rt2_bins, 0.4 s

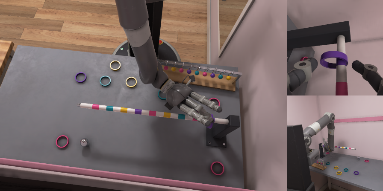R 702 85 990, 78 61 -15, 24 -8 97, 66, tips 0 -46 176, 30 119 162, 0 43 178, -30 119 162. Base. Camera 881 -191 1784, -37 7 -92, 20 98 0

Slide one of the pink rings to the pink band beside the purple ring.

0 101 122 127 121 130 132 142 128 128 128 128 130 127 128 128 128 128 130 127 128 128 128
